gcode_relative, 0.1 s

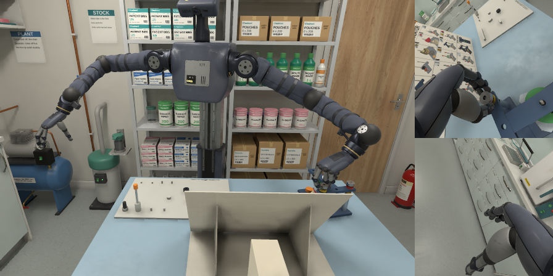R 474 -540 186, 0 0 -100, 91 -42 0, 96, tips 15 -12 123, 21 106 124, 4 106 125, -13 107 122, -28 104 102. L 362 583 141, 0 0 -100, -44 90 0, 19, tips 16 -29 124, 24 -62 125, 7 -64 124, -10 -42 56, -22 -42 51. Base. Camera 1218 436 615, -88 -30 -37, -33 94 1

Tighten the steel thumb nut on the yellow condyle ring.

T2 G91 G1 X0.0 Y0.0 Z0.0 A-0.1 B0.0 C-5.8 S4.3
